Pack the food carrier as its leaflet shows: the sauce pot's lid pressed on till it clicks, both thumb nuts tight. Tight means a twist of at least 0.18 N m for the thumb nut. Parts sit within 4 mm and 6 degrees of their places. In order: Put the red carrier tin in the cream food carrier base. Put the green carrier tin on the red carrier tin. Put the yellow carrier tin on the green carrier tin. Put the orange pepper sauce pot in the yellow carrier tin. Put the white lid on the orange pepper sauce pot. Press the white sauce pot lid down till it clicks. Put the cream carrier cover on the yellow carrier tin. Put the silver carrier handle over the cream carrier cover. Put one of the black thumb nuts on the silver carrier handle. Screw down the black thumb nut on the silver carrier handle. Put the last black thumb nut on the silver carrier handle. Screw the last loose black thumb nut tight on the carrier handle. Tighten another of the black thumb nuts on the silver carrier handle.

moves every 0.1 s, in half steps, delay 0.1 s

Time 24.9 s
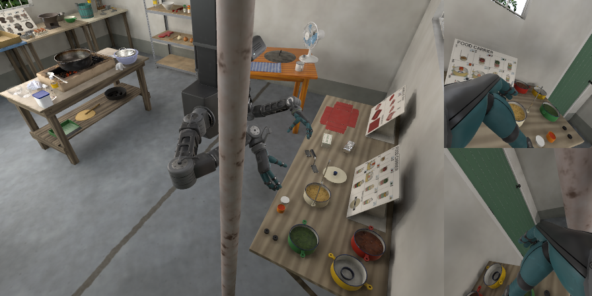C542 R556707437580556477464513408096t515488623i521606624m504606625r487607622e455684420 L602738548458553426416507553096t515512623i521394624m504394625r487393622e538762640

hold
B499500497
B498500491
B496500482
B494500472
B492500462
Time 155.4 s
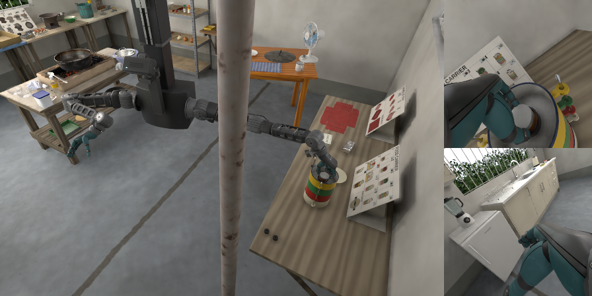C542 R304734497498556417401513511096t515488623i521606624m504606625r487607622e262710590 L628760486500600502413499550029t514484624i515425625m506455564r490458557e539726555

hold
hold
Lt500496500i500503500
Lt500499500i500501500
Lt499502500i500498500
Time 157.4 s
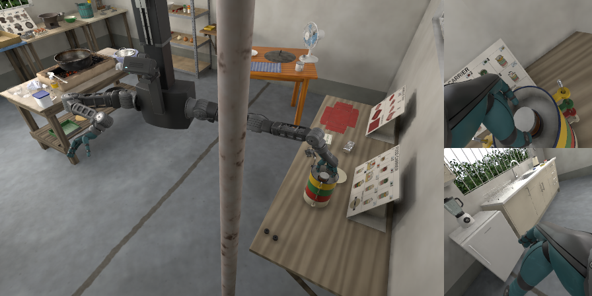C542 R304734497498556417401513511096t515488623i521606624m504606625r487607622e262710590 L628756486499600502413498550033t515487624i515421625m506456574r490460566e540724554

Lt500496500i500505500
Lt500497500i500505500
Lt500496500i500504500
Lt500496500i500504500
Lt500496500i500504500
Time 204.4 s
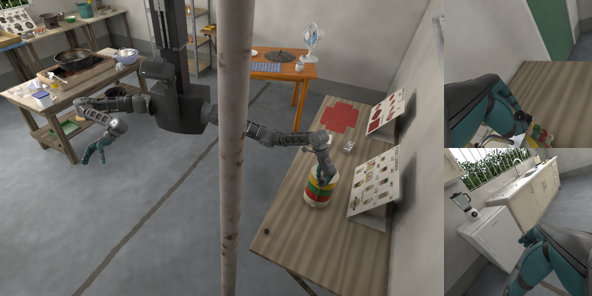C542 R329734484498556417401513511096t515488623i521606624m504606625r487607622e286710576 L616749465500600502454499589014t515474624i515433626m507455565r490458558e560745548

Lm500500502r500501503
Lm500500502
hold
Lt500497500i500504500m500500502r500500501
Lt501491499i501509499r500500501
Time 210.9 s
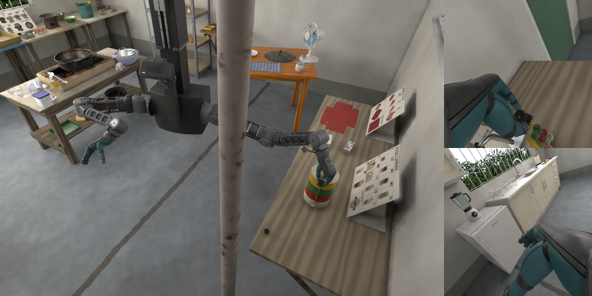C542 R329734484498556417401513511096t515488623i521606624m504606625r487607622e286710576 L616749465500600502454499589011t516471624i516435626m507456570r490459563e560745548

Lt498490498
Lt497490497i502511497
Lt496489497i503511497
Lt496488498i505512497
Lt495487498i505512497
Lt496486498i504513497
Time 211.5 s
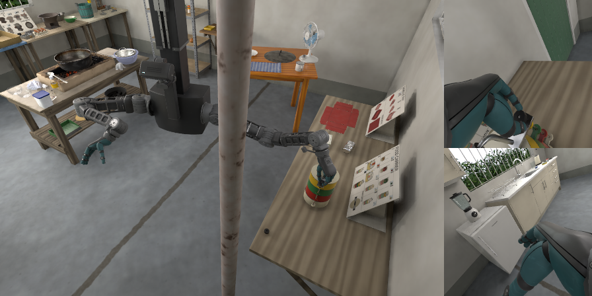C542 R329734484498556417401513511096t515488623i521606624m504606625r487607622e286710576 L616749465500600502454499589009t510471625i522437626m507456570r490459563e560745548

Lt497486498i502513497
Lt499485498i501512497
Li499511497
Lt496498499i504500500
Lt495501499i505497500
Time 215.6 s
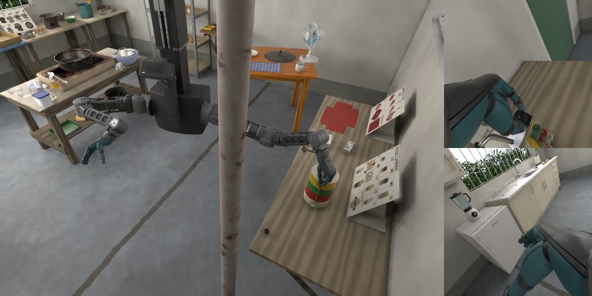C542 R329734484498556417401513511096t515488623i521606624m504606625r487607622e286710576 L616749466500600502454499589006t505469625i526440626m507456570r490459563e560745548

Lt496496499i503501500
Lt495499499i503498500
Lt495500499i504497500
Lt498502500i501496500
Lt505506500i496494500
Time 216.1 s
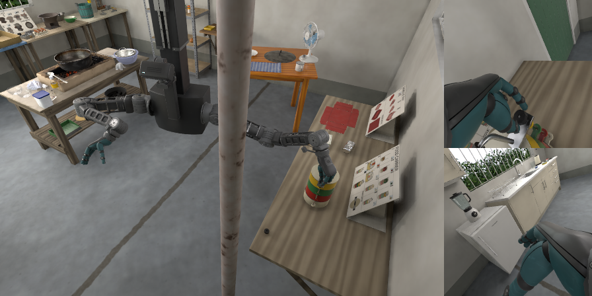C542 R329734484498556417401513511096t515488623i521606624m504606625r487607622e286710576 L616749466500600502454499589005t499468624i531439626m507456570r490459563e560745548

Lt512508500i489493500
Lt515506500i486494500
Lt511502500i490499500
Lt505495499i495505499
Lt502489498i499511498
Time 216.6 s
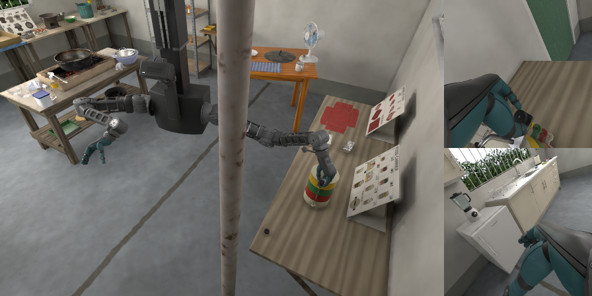C542 R329734484498556417401513511096t515488623i521606624m504606625r487607622e286710576 L616749466500600502454499589014t515474625i516433626m507456570r490459563e560745548

Lt501488498i501512498
Lt498490498i502511498
Lt498490498i503511497
Lt497489498i504511497
Lt496488498i504512497
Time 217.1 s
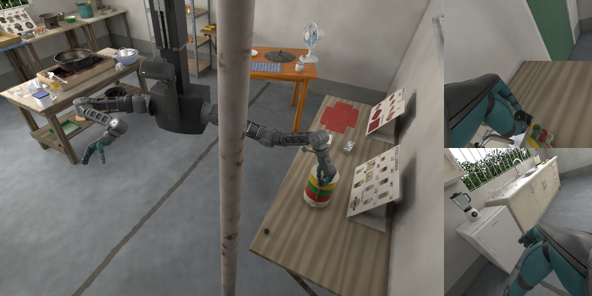C542 R329734484498556417401513511096t515488623i521606624m504606625r487607622e286710576 L616749465500600502454499589011t512471625i518436626m507456570r490459563e560745548

Lt496487498i504512497
Lt497486498i504513497
Lt498486498i503513497
Lt500485498i501513497
hold
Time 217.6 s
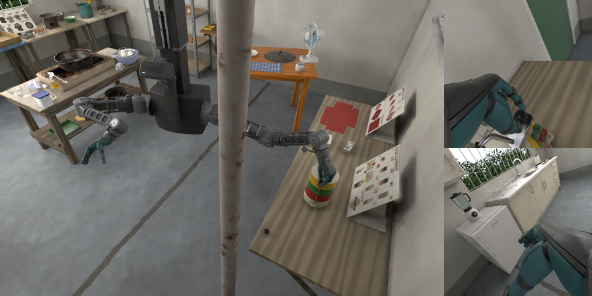C542 R329734484498556417401513511096t515488623i521606624m504606625r487607622e286710576 L616749466500600502454499589004t502468625i527441626m507456570r490459563e560745548

Lt497498500i503500500
Lt496500500i505497500
Lt497501499i504496500
Lt502504499i498494500
Lt509507500i491493500
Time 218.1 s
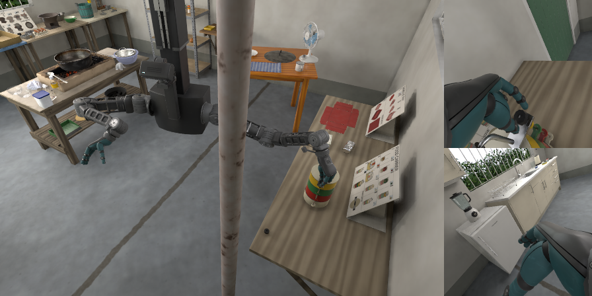C542 R329734484498556417401513511096t515488623i521606624m504606625r487607622e286710576 L616749466500600502454499589007t499468624i530438626m507456570r490459563e560745548

Lt514508500i486493500
Lt513504500i488497500
Lt508498499i493502499
Lt504492498i499509498
Lt502488498i501512498
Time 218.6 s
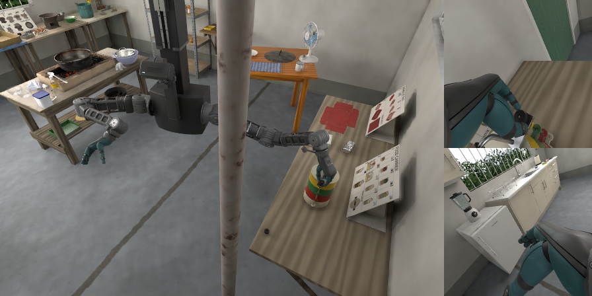C542 R329734484498556417401513511096t515488623i521606624m504606625r487607622e286710576 L616749466500600502454499589013t515472624i515434625m507456570r490459563e560745548

Lt499489498i502512498
Lt498490498
Lt497490498i503511497
Lt496489498i503511497
Lt496488498i504512497
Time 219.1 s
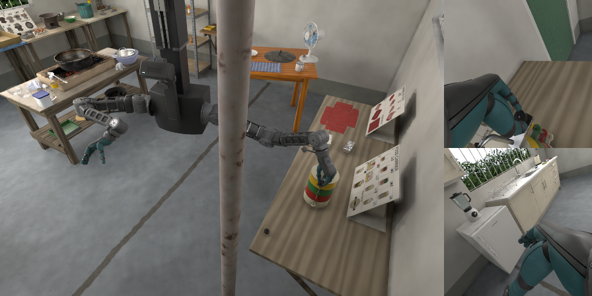C542 R329734484498556417401513511096t515488623i521606624m504606625r487607622e286710576 L616749465500600502454499589011t512471625i518436626m507456570r490459563e560745548

Lt496487498i504512497
Lt497486498i504513497
Lt498485498i502513497
Li500512497
Lt497497500i503501500
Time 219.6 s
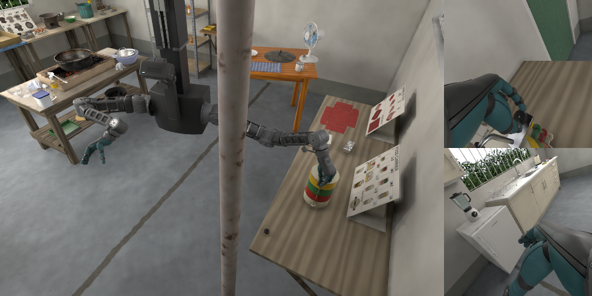C542 R329734484498556417401513511096t515488623i521606624m504606625r487607622e286710576 L616749466500600502454499589004t503468625i527441626m507456570r490459563e560745548

L502502499t495499499i504498500
Lt495500499i504497500
Lt499503500i500495500
Lt506507500i494493500
Lt513508500i488493500
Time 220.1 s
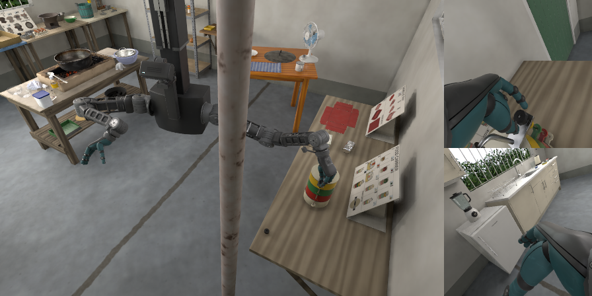C542 R329734484498556417401513511096t515488623i521606624m504606625r487607622e286710576 L616749466500600502454499589012t503472625i526434626m507456570r490459563e560745548

Lt515506500i487495500
Lt510501499i491500499
Lt505494499i496506499
Lt502488498i500512498
Lt501488498i501512498
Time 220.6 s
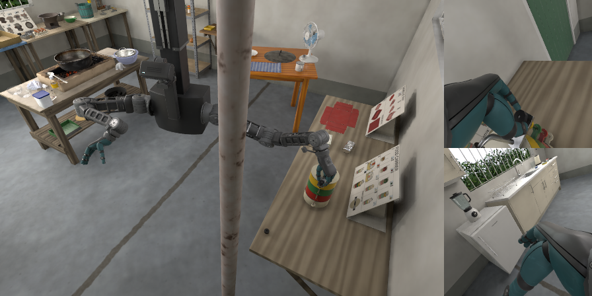C542 R329734484498556417401513511096t515488623i521606624m504606625r487607622e286710576 L616749465500600502454499589012t515472624i515435625m507456570r490459563e560745548

Lt498490498i502511498
Lt497490498i503511498
Lt497489498i504511497
Lt496488498i504512497
Lt496487498i504512497
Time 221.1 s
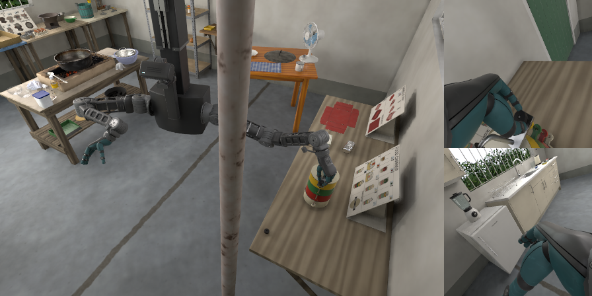C542 R329734484498556417401513511096t515488623i521606624m504606625r487607622e286710576 L616749465500600502454499589010t511471625i519436626m507456570r490459563e560745548

Lt497486498i504513497
Lt499485498i503513497
Lt500485498i501512497
Li499511497
Lt496498500i503499500
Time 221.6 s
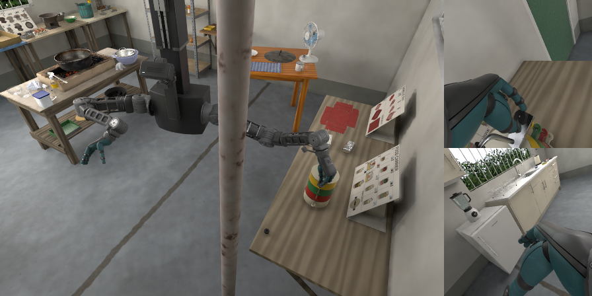C542 R329734484498556417401513511096t515488623i521606624m504606625r487607622e286710576 L616749466500600502454499589003t502467625i528442626m507456570r490459563e560745548

Lt496501500i505497500
Lt498502499i503495500
Lt504505499i497493500
Lt511508500i490493500
Lt515508500i486494500
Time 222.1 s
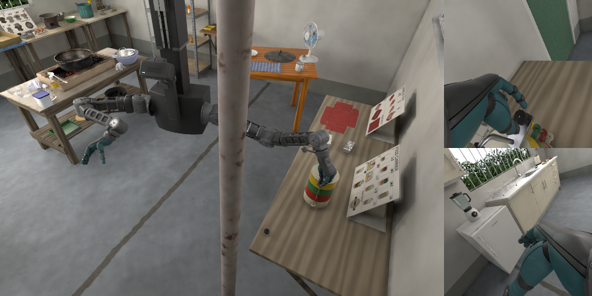C542 R329734484498556417401513511096t515488623i521606624m504606625r487607622e286710576 L616749466500600502454499589014t506473625i524433626m507456570r490459563e560745548

Lt512503500i489498500
Lt506497499i494504499
Lt503490498i499510498
Lt502487498i501512498
Lt499489498i502512498
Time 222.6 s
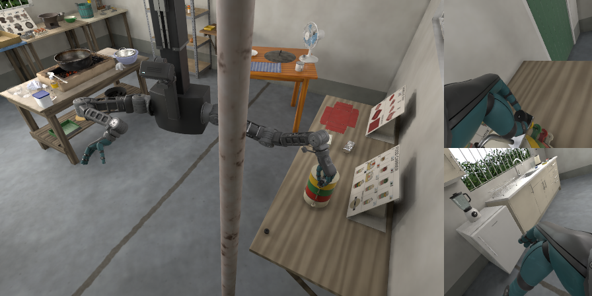C542 R329734484498556417401513511096t515488623i521606624m504606625r487607622e286710576 L616749465500600502454499589011t515471624i516435625m507456570r490459563e560745548

L500500500t497490498
Lt497489498i503511497
Lt496488498i504511497
Lt496487498i504512497
Lt497486498i504512497
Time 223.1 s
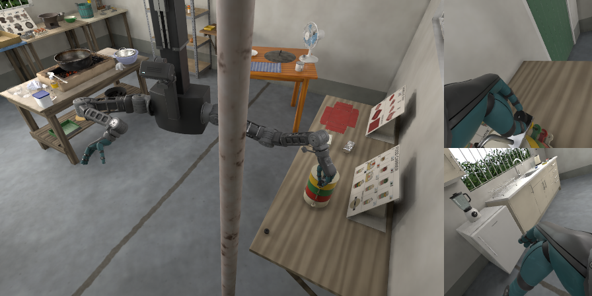C542 R329734484498556417401513511096t515488623i521606624m504606625r487607622e286710576 L616749465500600502454499589010t510471625i521437626m507456570r490459563e560745548

Lt497486498i503513497
Lt499485498
Li500512497
Lt496497499i503501500
Lt495500499i504498500
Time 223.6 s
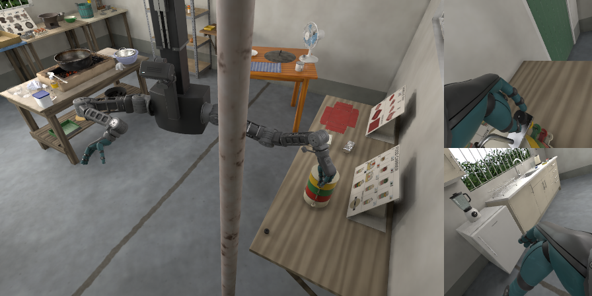C542 R329734484498556417401513511096t515488623i521606624m504606625r487607622e286710576 L616749466500600502454499589004t502467625i528442626m507456570r490459563e560745548

Lt496501499i504496500
Lt501504500i500494500
Lt508507500i493493500
Lt514507500i487493500
Lt514505500i487495500
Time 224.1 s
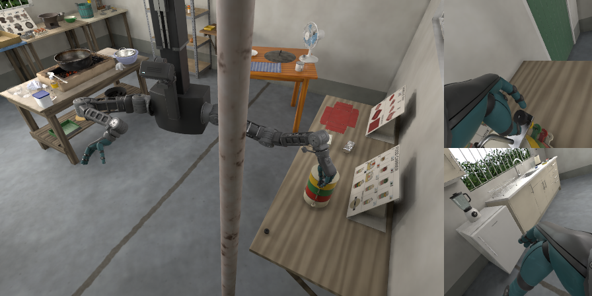C542 R329734484498556417401513511096t515488623i521606624m504606625r487607622e286710576 L616749465500600502454499589016t510474625i521432626m507456570r490459563e560745548

Lt509499499i492501499
Lt503493499i497508499
Lt501488498i500513498
Lt498489498i501512498
Li502511497
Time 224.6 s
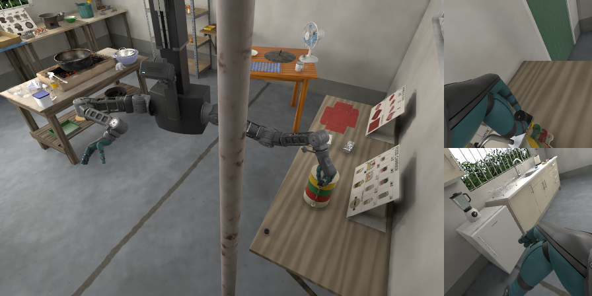C542 R329734484498556417401513511096t515488623i521606624m504606625r487607622e286710576 L616749465500600502454499589011t515471624i515435626m507456570r490459563e560745548

Lt497490498i503511497
Lt497489498i504511497
Lt496488498i504512497
Lt496487498i504512497
Lt497486498i504513497
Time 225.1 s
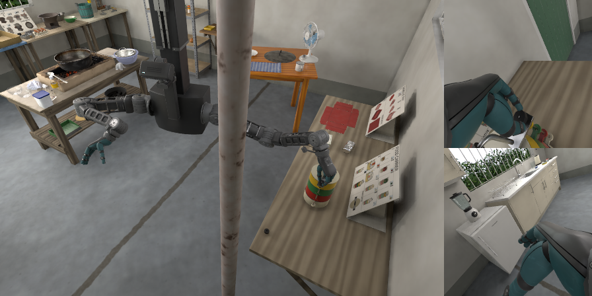C542 R329734484498556417401513511096t515488623i521606624m504606625r487607622e286710576 L616749465500600502454499589009t509471625i521437626m507456570r490459563e560745548

Lt498485498i503513497
Lt500485498i501512497
Lt497496500i503502500
Lt497499499i504499500
Lt496501499i504497500
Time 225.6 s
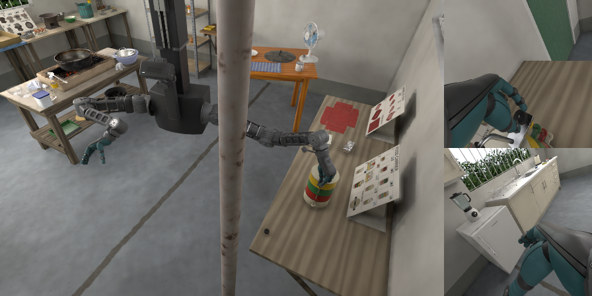C542 R329734484498556417401513511096t515488623i521606624m504606625r487607622e286710576 L616749466500600502454499589005t500468625i530441626m507456570r490459563e560745548

Lt499502500i501495500
Lt505506500i495493500
Lt512507500i489492500
Lt514506500i486494500
Lt511502500i490499500
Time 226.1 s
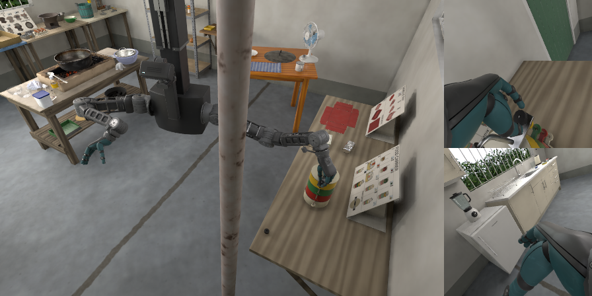C542 R329734484498556417401513511096t515488623i521606624m504606625r487607622e286710576 L616749465500600502454499589017t512475625i518431626m507456570r490459563e560745548

Lt506495499i496506499
Lt503489498i500511498
Lt501488498i501512498
Lt498490498i501511498
Lt497490498i502511498
Lt496489498i503511497
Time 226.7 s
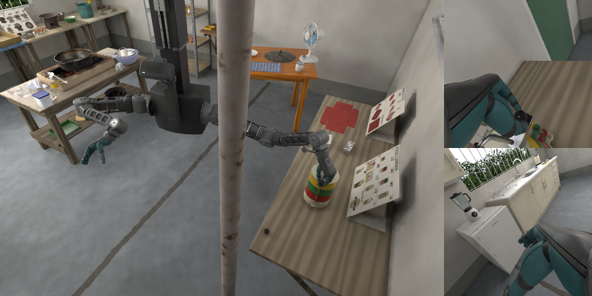C542 R329734484498556417401513511096t515488623i521606624m504606625r487607622e286710576 L616749465500600502454499589011t514471625i516436626m507456570r490459563e560745548

Lt496488498i504511497
Lt496487498i505512497
Lt496486498i504512497
Lt497486498i503513497
Lt499485498i501512497
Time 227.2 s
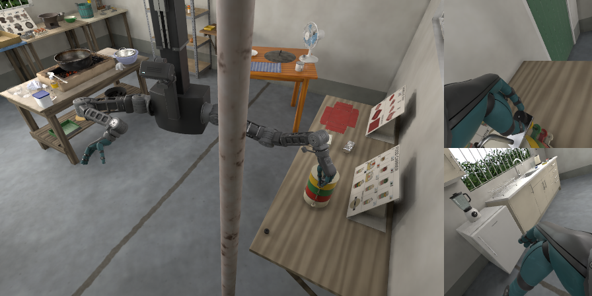C542 R329734484498556417401513511096t515488623i521606624m504606625r487607622e286710576 L616749466500600502454499589007t506469625i525439626m507456570r490459563e560745548

Li500511497
Lt496498499i503500500
Lt495500499i504497500
Lt496502499i503496500
Lt502505500i498494500
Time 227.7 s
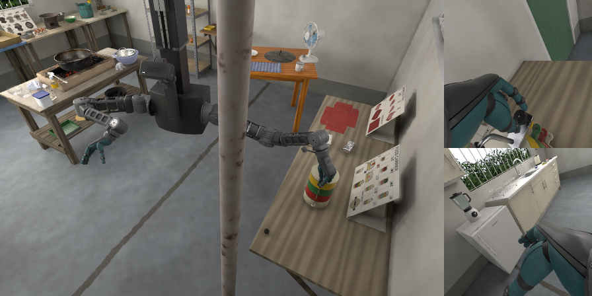C542 R329734484498556417401513511096t515488623i521606624m504606625r487607622e286710576 L616749466500600502454499589005t499468625i530440626m507456570r490459563e560745548

Lt509507500i491492500
Lt514507500i487493500
Lt513503500i488497500
Lt508498499i493503499
Lt503492499i498509499
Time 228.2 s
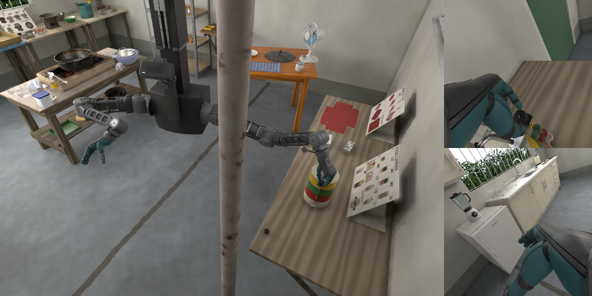C542 R329734484498556417401513511096t515488623i521606624m504606625r487607622e286710576 L616749465500600502454499589015t515474624i516432626m507456570r490459563e560745548

Lt502488498i501512498
Lt499489498i502512498
Lt498490498
Lt497490498i503511497
L500502500t496489498i504511497
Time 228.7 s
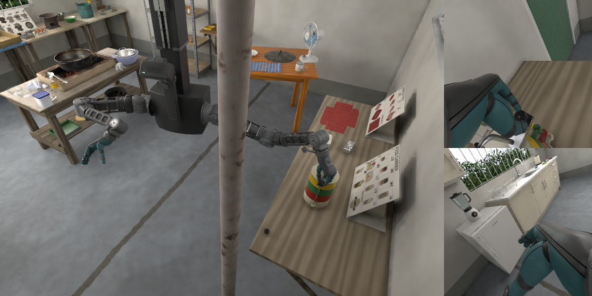C542 R329734484498556417401513511096t515488623i521606624m504606625r487607622e286710576 L616749465500600502454499589011t514471625i516435626m507456570r490459563e560745548

Lt496488498i505512497
Lt496486498i504512497
Lt498486498i503512497
Lt500485498i502512497
Lt501485498i500512497
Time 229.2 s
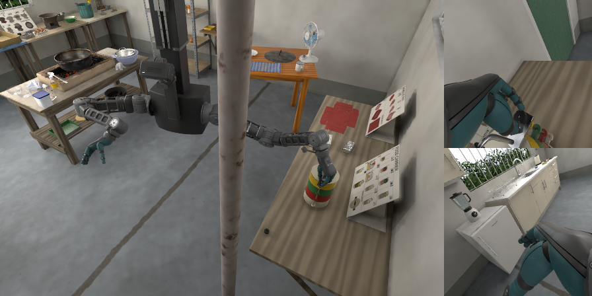C542 R329734484498556417401513511096t515488623i521606624m504606625r487607622e286710576 L616749466500600502454499589007t505469625i525439626m507456570r490459563e560745548

Lt497496499i503501500
Lt496499499i504498500
Lt496501500i504497500
Lt500503500i501495500
Lt507506500i494493500
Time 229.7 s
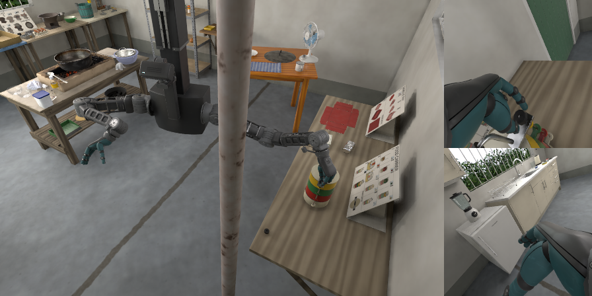C542 R329734484498556417401513511096t515488623i521606624m504606625r487607622e286710576 L616750465500600502454499589007t498469625i531438626m507456570r490459563e560745548

Lt513507500i488492500
Lt514506500i486495500
Lt510501499i491500499
Lt505494499i496507499
Lt502489498i500512498
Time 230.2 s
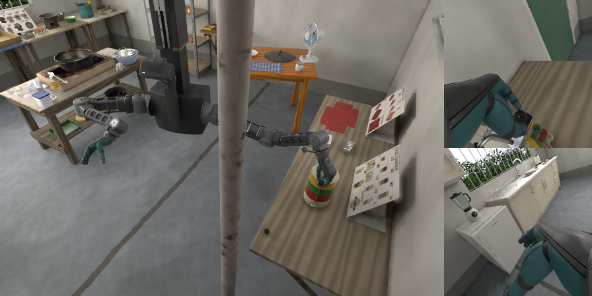C542 R329734484498556417401513511096t515488623i521606624m504606625r487607622e286710576 L616750465500600502454499589015t515474624i516432625m507456570r490459563e560745548

Lt501488498i501512498
Lt498489498i502511498
Lt497489498i503511498
Lt496489497i504511497
Lt496488497i504512497
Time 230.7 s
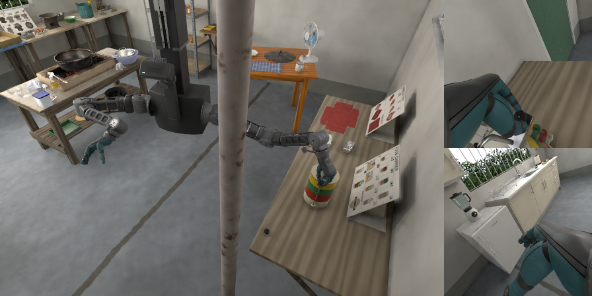C542 R329734484498556417401513511096t515488623i521606624m504606625r487607622e286710576 L616749465500600502454499589011t514471625i517436626m507456570r490459563e560745548

Lt496487498i504512497
Lt497486498i504512497
Lt498485498i503512497
Lt499485498i501512497
Li499511497
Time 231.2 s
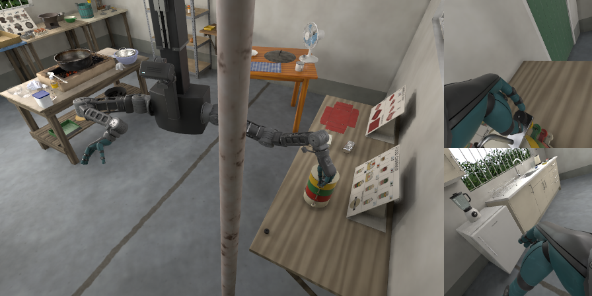C542 R329734484498556417401513511096t515488623i521606624m504606625r487607622e286710576 L616749466500600502454499589005t504468625i527441626m507456570r490459563e560745548

Lt496498499i503499500
Lt495501499i505497500
Lt497502499i503495500
Lt503505500i497493500
Lt511507500i490492500
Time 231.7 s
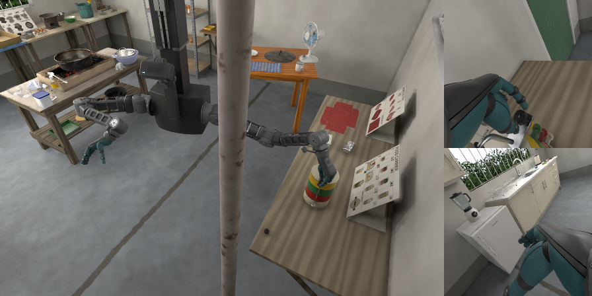C542 R329734484498556417401513511096t515488623i521606624m504606625r487607622e286710576 L616750465500600502454499589007t499469624i531438626m507456570r490459563e560745548

Lt515507500i486494500
Lt512503500i489498500
Lt506497499i494504499
Lt503490499i499510499
Lt501487498i501513498
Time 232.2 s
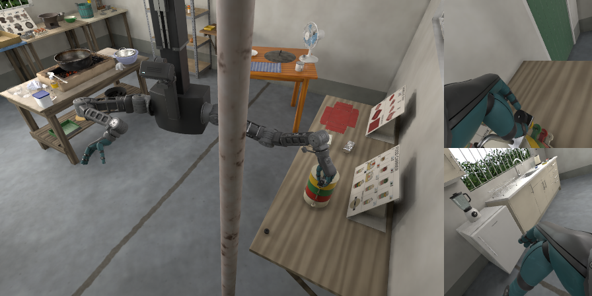C542 R329734484498556417401513511096t515488623i521606624m504606625r487607622e286710576 L616750465500600502454499589012t515472624i515434625m507456570r490459563e560745548

Lt498489498
Li502511497
Lt497489498i503511497
Lt497489498i505511497
Lt496487498i505512497
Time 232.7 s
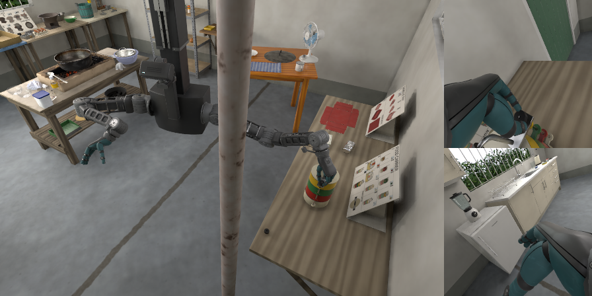C542 R329734484498556417401513511096t515488623i521606624m504606625r487607622e286710576 L616749465500600502454499589011t512471625i519436626m507456570r490459563e560745548

Lt497486498i504512497
Lt498486498i503513497
Lt499485498
Li500512497
Lt497497499i502500500
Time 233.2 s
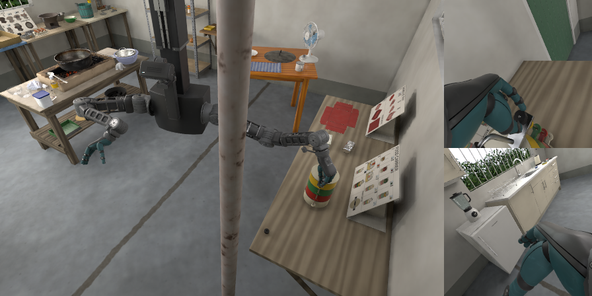C542 R329734484498556417401513511096t515488623i521606624m504606625r487607622e286710576 L616749466500600502454499589005t503468625i527441626m507456570r490459563e560745548

Lt496500499i504497500
Lt497501500i504496500
Lt501504500i500494500
Lt508507500i493493500
Lt514507500i487493500
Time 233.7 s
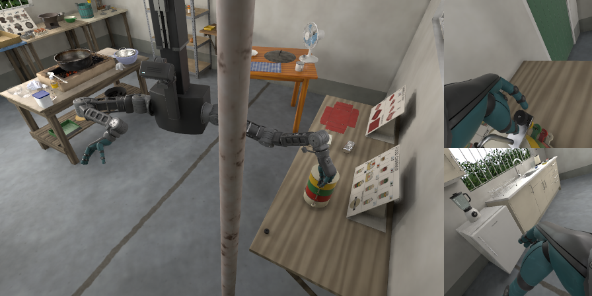C542 R329734484498556417401513511096t515488623i521606624m504606625r487607622e286710576 L616750465500600502454499589011t502471625i528435626m507456570r490459563e560745548

Lt514505500i487495500
Lt509499500i492501500
Lt504493499i497508499
Lt501488498i500513498
Lt498489498i501512498
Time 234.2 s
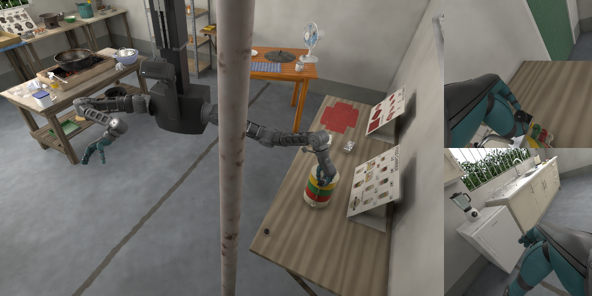C542 R329734484498556417401513511096t515488623i521606624m504606625r487607622e286710576 L616750465500600502454499589011t515471624i515435626m507456570r490459563e560745548

Li502511498
Lt497489497i503511497
Li504511497
Lt496488498i505512497
Lt496487498
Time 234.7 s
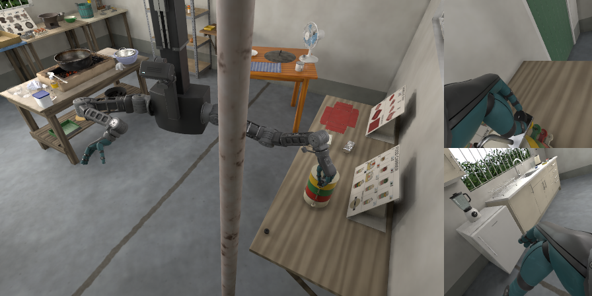C542 R329734484498556417401513511096t515488623i521606624m504606625r487607622e286710576 L616750465500600502454499589010t510471625i521437626m507456570r490459563e560745548

Lt496486498i503513497
Lt498485498i502513497
Lt499485498
Lt496496499i503502499
Lt495498499i504499500
